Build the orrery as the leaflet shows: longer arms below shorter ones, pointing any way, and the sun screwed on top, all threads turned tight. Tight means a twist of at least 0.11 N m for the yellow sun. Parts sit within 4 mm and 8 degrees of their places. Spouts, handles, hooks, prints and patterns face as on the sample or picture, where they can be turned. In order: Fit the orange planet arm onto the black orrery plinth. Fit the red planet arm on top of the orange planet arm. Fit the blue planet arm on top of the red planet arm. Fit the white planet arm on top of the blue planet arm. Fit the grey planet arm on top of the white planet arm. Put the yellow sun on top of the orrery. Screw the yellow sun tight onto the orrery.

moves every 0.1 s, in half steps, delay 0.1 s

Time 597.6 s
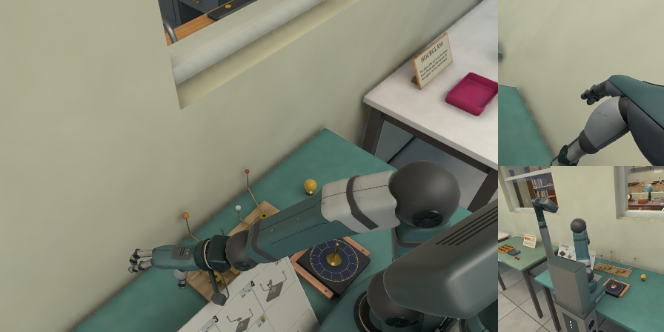C548 R444708357452588505414452516096t515488623i521606624m504606625e562621344

hold
R500498500
R500494500e500494500
R500486500e500486500
R500480500e500478500
R500474500e500472500
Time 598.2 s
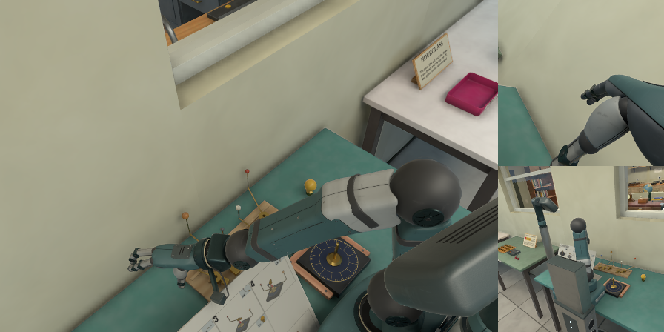C548 R444707357452588505414452516096t515488623i521606624m504606625e562619344

R500468500e500466500
R500462500e500462500
R502456501e503460499
R502450501e507458500
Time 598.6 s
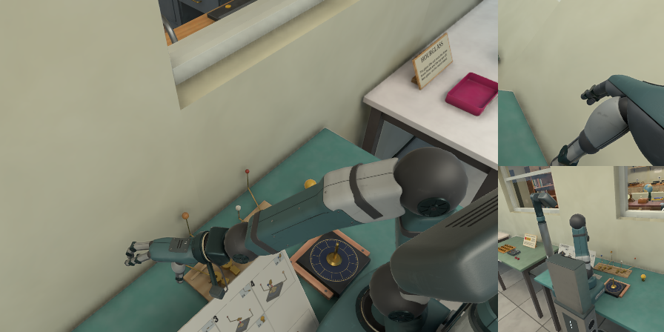C548 R444700357452588505414452516096t515488623i521606624m504606625e562612344

R500450500e505458499
R500454500e503458499
R500460500e500458500
R500460500e497458501
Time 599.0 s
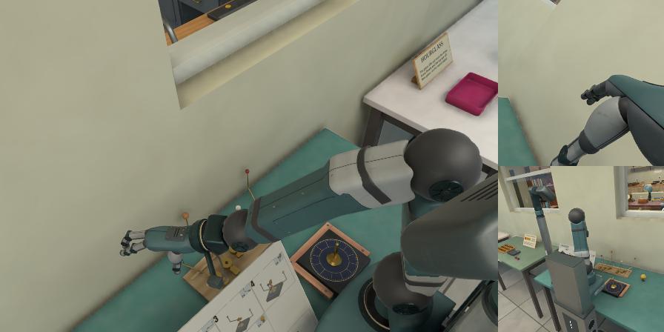C548 R444689357452588505414452516096t515488623i521606624m504606625e564603344

R500458500e500458500
R500458500e500458500
R500458500e500458500
R500458500e500458500
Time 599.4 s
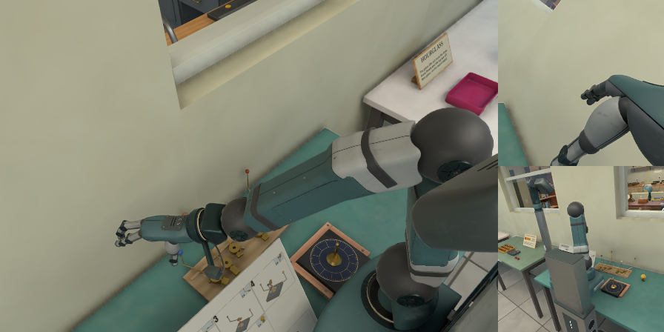C548 R444680357452588505414452516096t515488623i521606624m504606625e564594344

R500460500e500458500
R500462500e497458501
R500458500e500458500
R500458500e500458500
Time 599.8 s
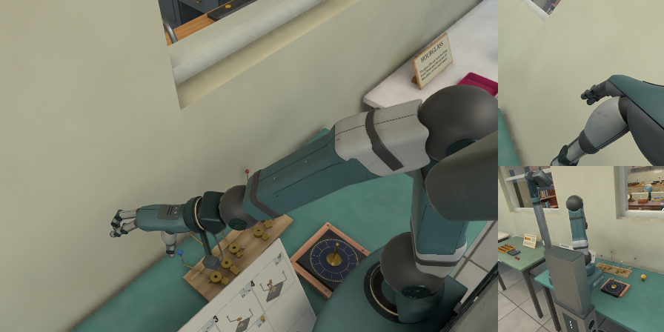C548 R444672357452588505414452516096t515488623i521606624m504606625e563585344

R500460500e500458500
R500458500e500458500
R500456500e500458500
R500458500e500458500
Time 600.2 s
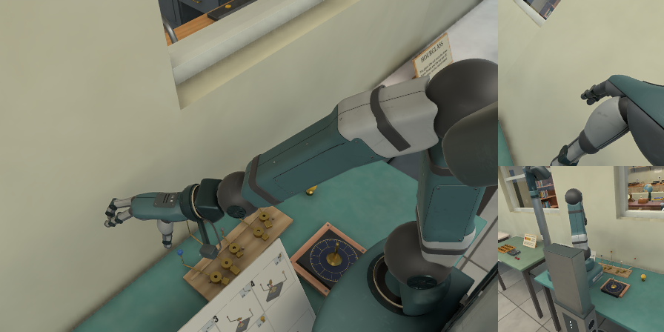C548 R444663357452588505414452516096t515488623i521606624m504606625e563576344

R502460501e500460500
R500460500e500460500
R500460500e498460499
R500458500e500458500
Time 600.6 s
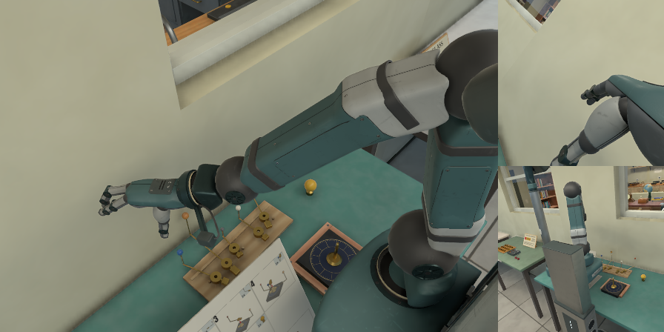C548 R444654357452588505414452516096t515488623i521606624m504606625e563567344

R500458500e500458500
R500460500e500458500
R500458500e500460500
R500460500e500460500
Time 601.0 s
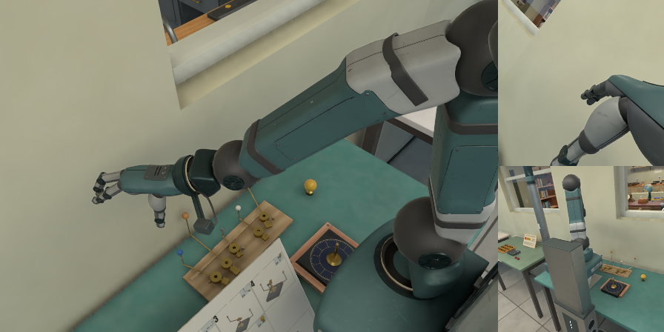C548 R444645357452588505414452516096t515488623i521606624m504606625e563558344

R502458501e500460500
R502458501e500458500
R500456500e500458500
R500458500e500458500
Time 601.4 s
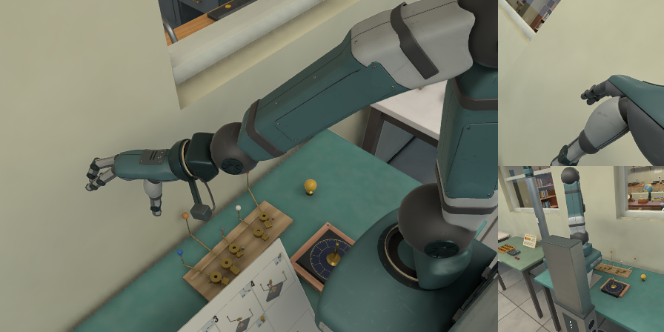C548 R444636357452588505414452516096t515488623i521606624m504606625e564549344

R500460500e497458501
R500460500e497458501
R500458500e500458500
R500456500e500458500
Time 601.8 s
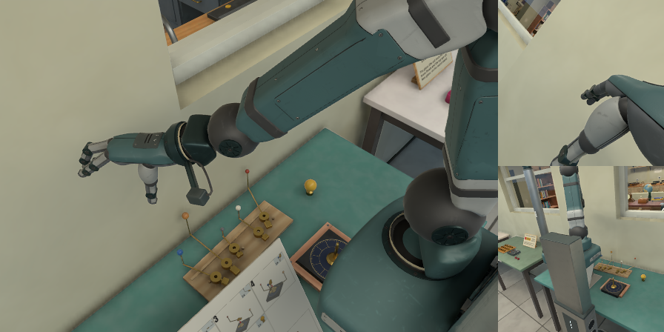C548 R444627357452588505414452516096t515488623i521606624m504606625e563540344

R500458500e500458500
R500458500e500458500
R500458500e500458500
R500460500e497458501
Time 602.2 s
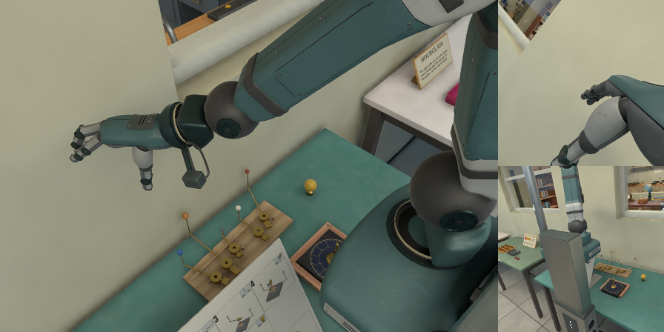C548 R444618357452588505414452516096t515488623i521606624m504606625e563531344

R500466500e493458500
R500474500e492464502
R500480500e495474501
R502486501e500486500
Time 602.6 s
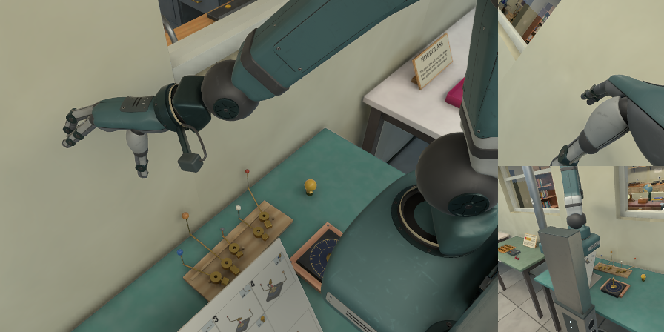C548 R444610357452588505414452516096t515488623i521606624m504606625e562523344

hold
hold
hold
hold
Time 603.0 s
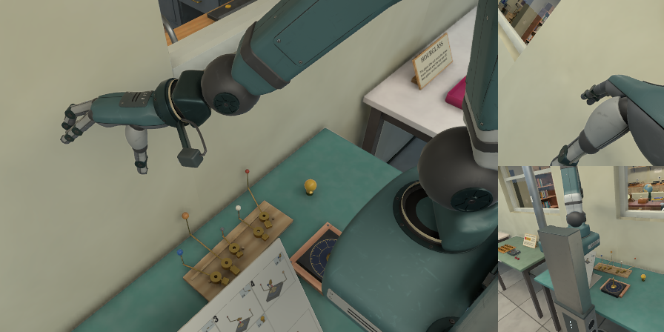C548 R444609357452588505414452516096t515488623i521606624m504606625e562521344

hold
R500498500i499500500m500490500
Ri497500500m500466493
Ri495500500m501446471
Ri495500500m502452457
Rm502475463
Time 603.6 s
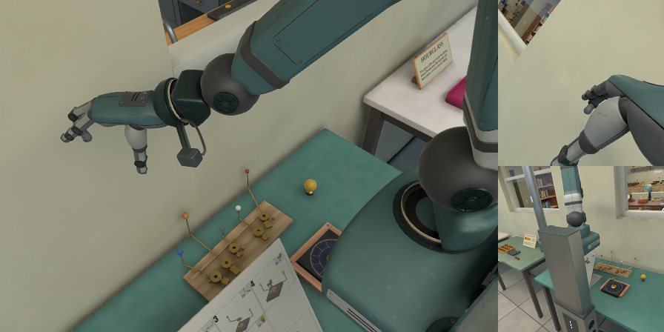C548 R444608357452588505414452516084t515488623i518605624m504569615e562521344

hold
Rm500498493
Rm500500494
Rm500500496
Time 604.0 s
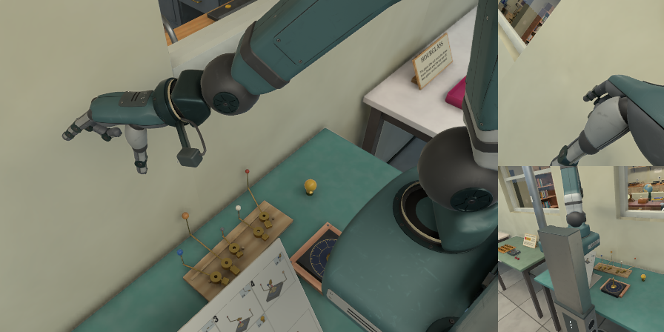C548 R444608357452588505414452516072t515488623i515605624m506544579e562521344

hold
hold
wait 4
R503514515497506498500
R506530534492512498500
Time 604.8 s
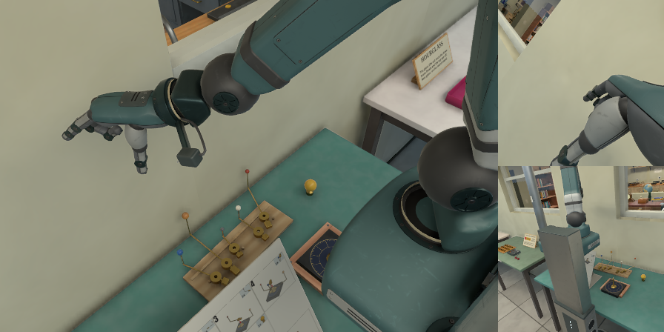C548 R444608357452588505414452516072t515488623i515605624m506544575e562521344

R511548553489518496500
R516562569485522494500
R522570577482526494500
R528574579481528496500
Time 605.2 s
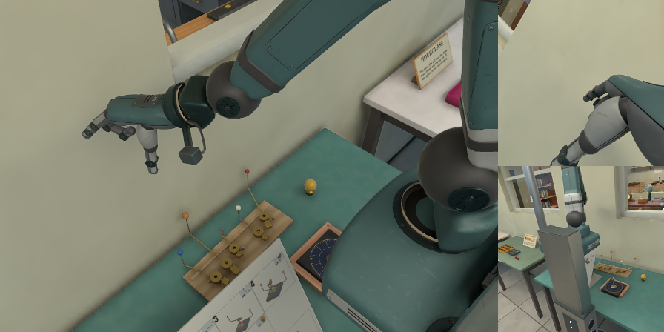C548 R446618367456590503415457530072t515488623i515605624m506544575e556522346

R534574577481530496500
R539574576481530496500
R545574574481530496500
R549576572481530496500
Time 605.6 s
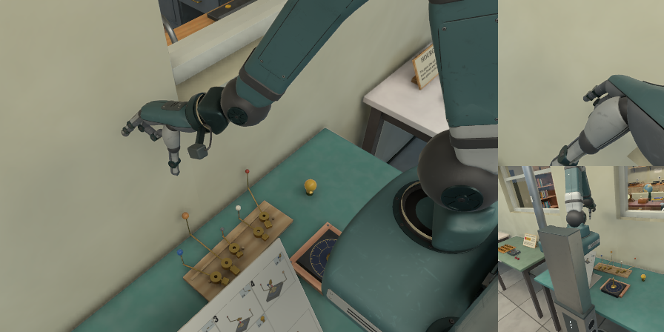C548 R453634383458591499423465553072t515488623i515605624m506544575e546525353

R552578567481530496500
R556578562479532497500
R559576557479532497500
R562574552480532498500
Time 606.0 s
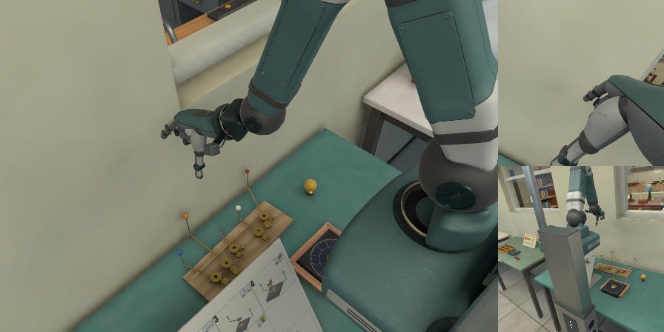C548 R464651396460591494437477574072t515488623i515605624m506544575e536530362

R565576547482532499500
R568576542480532498500
R570576535480532498500
R571576529481532501500
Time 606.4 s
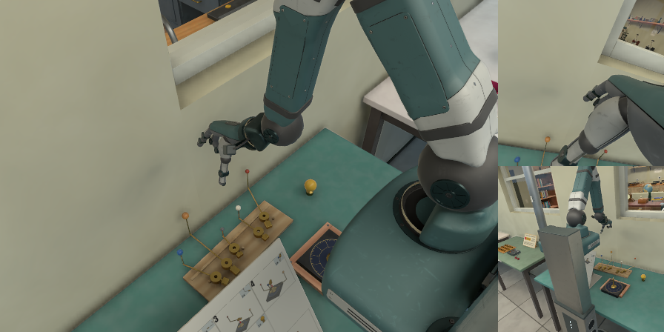C548 R477667405459591490456490589072t515488623i515605624m506544575e530538374

R572574523481532501500
R573574517481532501500
R574574508481532501500
R575574502481532501500
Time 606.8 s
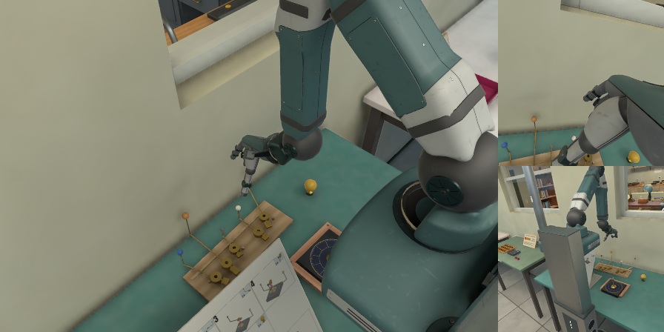C548 R491683410455589487479504598072t515488623i515605624m506544575e526549388

R573574494480532502500
R575574486480532502500
R574574476480532502500
R575576467480532502500
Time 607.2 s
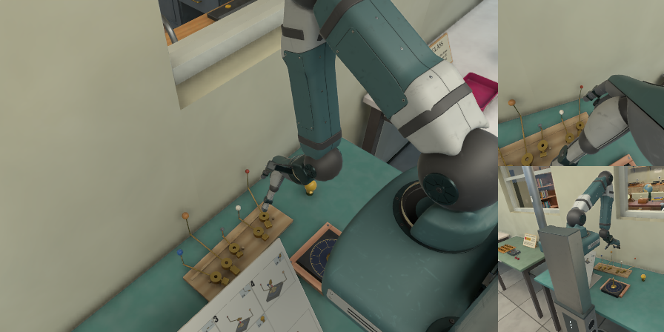C548 R507699408450586485502518598072t515488623i515605624m506544575e524564401

R571574458481530501500
R567570451481528501500
R561564445483526502500
R554558443486522501500
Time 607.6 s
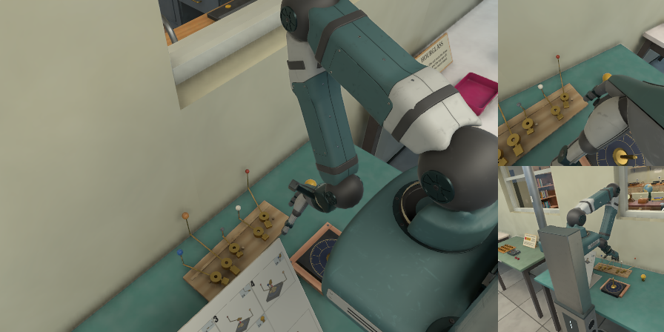C548 R521715399445582485524533592072t515488623i515605624m506544575e524585411

R540544454488516500500
R528528468491510499500
R514512483
R506504494
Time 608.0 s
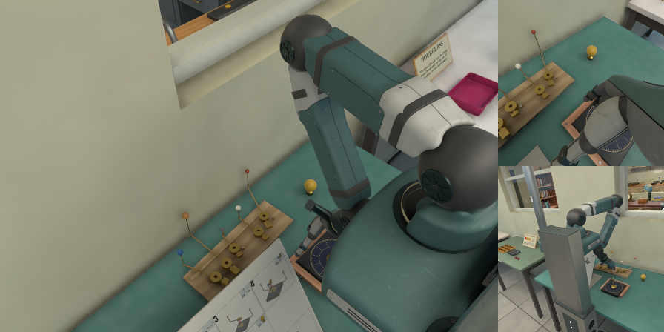C548 R530725389443581485534541585072t515488623i515605624m506544575e525600414

R500500500500500500500
hold
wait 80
R501502498
R501514491500498500500
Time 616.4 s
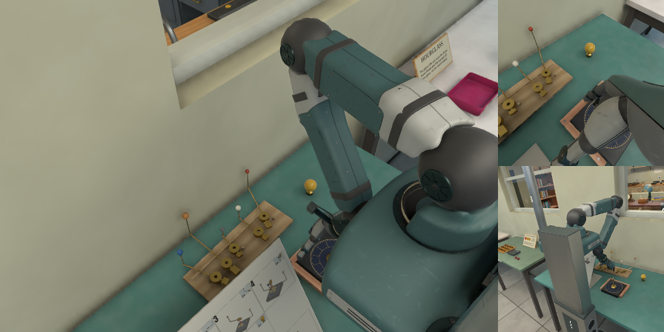C548 R531725388443580484535541584072t515488623i515605624m506544575e525601414

R499530481500496500500
R499548469500492500500
R499558462500488500500
R493558459500484500500
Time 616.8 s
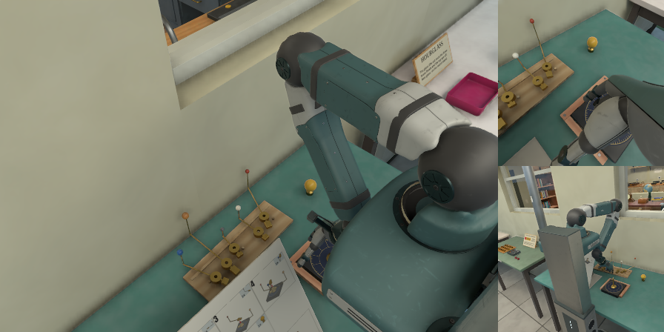C548 R531731384443580482532541585072t515488623i515605624m506544575e522610412

R488550461500482500500
R481532466500480500500
R477516473500480500500
R476504477500482500500
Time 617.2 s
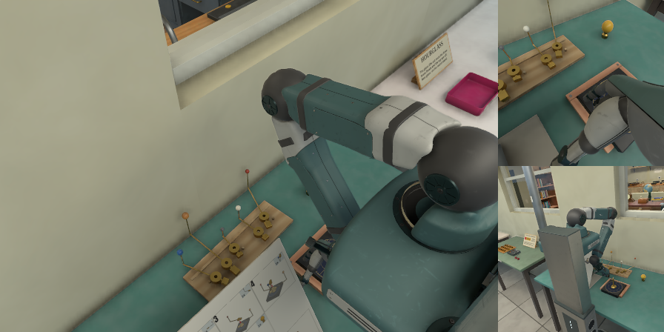C548 R529741377445580476522541588072t515488623i515605624m506544575e515622404

R480500479500484500500
R492500482500490500500
R505500484
R511498485500498500500
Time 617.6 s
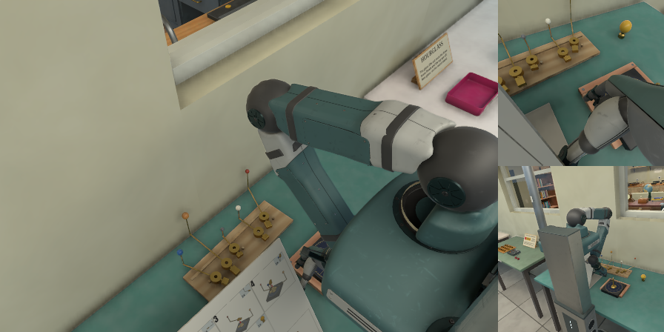C548 R525743371449581469511541591072t515488623i515605624m506544575e508623398

R511498488
R508500491
hold
hold
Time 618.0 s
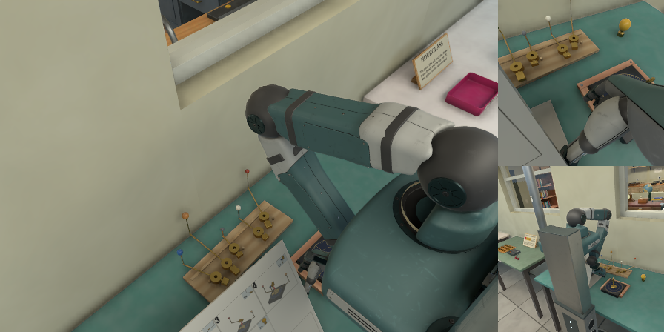C548 R527742368450581469510541591072t515488623i515605624m506544575e508625397

hold
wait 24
R506500490500498500500
R512500479500496500500
R516500472500494500500
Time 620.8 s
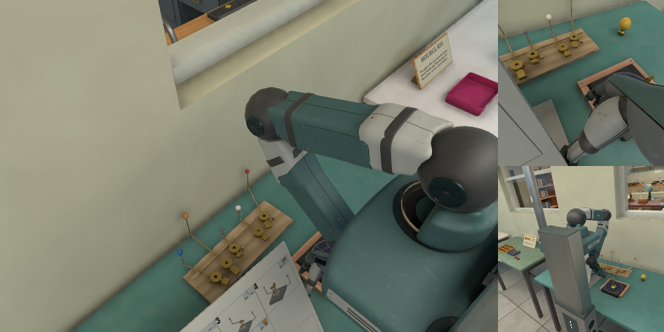C548 R527742368450580469509541591072t515488623i515605624m506544575e508625396

R516500472500492500500
R516500472500492500500
R515500474500492500500
R515500474500492500500
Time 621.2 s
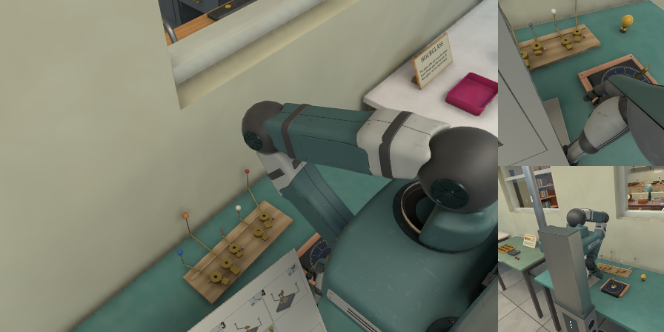C548 R531742361452580466504541591072t515488623i515605624m506544575e506630392

R513500477500494500500
R510500487500496500500
hold
hold
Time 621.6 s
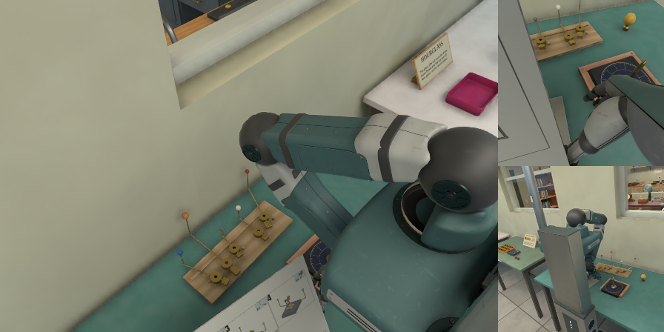C548 R533742357453581464500541591072t515488623i515605624m506544575e505634388

hold
hold
hold
hold
R500500500
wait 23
R503500518500510500500t500503501i500494502
R510498538503520499500t500511501i500483501
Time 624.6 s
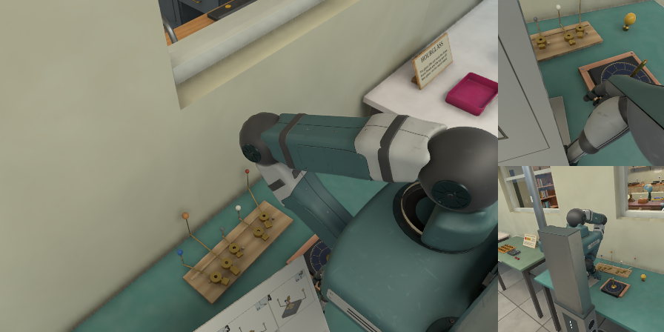C548 R533743357453581464500541591072t515488623i515605624m506544575e505634388

R522494561513516494500t500511501i500484501
R532490576523504488500t500512500i500489500
R519494583528492484500t500511500i500495500
R497500581523480483500t500512500i500495500
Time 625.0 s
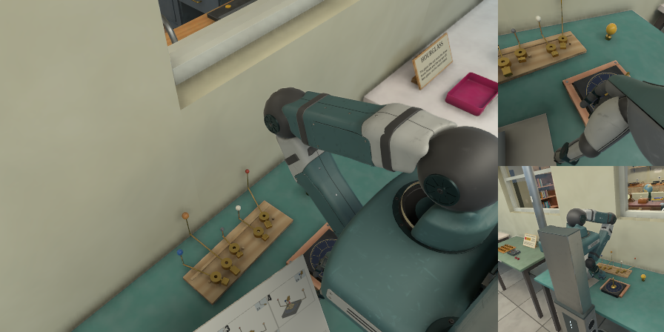C548 R537742370454586476511532594051t515500624i515588625m506544575e520630406

R477504572521472484500t500505500i500496500
R464506558517468487500t500504500i500496500
R458506545515468490500i500497500
R456506537515466490500t500514499i501486499m500500498
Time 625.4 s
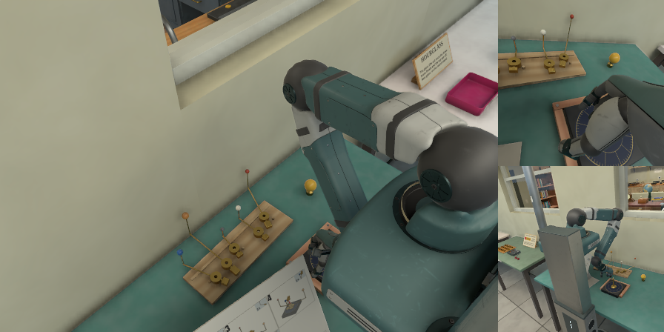C548 R534742385468593483495517598039t515510625i515583626m506544575e526621413

R454506529514466492500t500503500i500495500m500500499
R450506522514466492500t500499500i500503500
R451506518514466492500m500500501
R451506513516466493500
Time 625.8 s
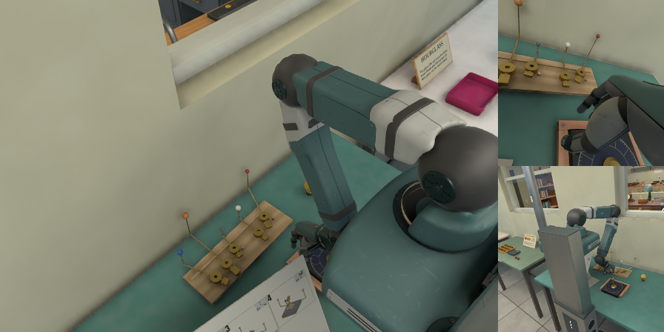C548 R525744392478597486471507595030t515516624i515576625m506544573e520617410

R451504509516466493500
R451504504516466493500
R453504501516466493500
R453504501516466493500
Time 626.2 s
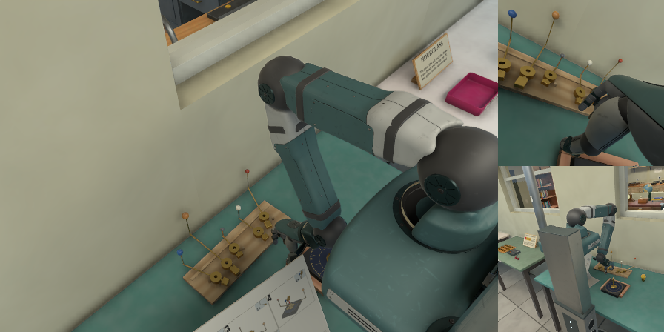C548 R515745395487599493448499585034t515513624i515581625m506544574e513615405

R454502499516466493500
R456502496516466493500
R457502494516468493500
R457502494516468493500
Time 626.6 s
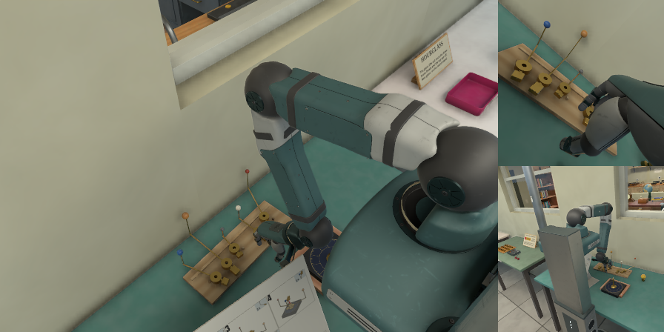C548 R506746395493600501430494571034t515513624i515581625m506544574e507614399

R457502494518466492500
R459502490518468492500
R459502490517468494500
R459502490518468492500
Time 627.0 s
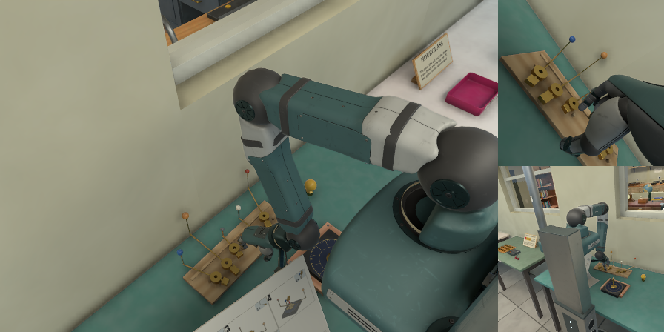C548 R497747394497599514413491548034t515513624i515581625m506544574e502613393

R461502491518468492500
R461502491518468492500
R463502492518468492500
R464502491519468490500
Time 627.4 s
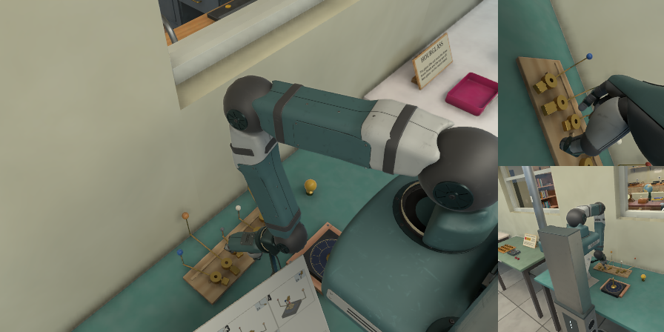C548 R488747393498596528403491524034t515513624i515581625m506544574e499613387

R464502491519470490500
R465504493518470492500
R468504495518474492500
R476502498516478493500
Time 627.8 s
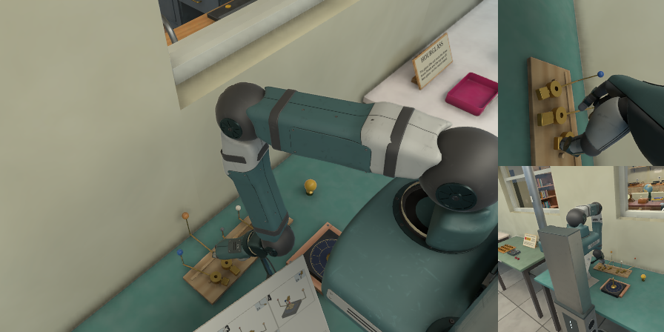C548 R480747392497591541400496500034t515513624i515581625m506544574e496612382

R486500496509486496500
hold
hold
hold
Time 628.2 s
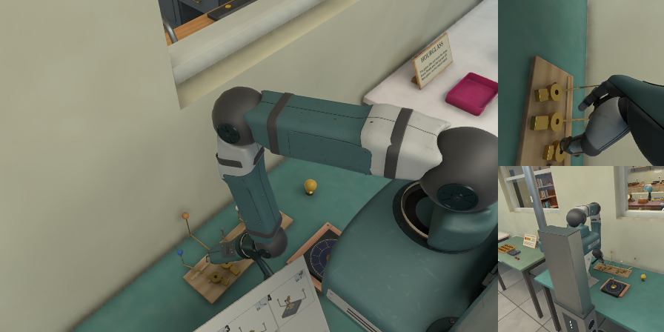C548 R477748392495588547401500489034t515513624i515581625m506544574e495612380

R500520500t500507500i500495500
R501538498
R501542498i500495500
R501534498t500504500i500495500
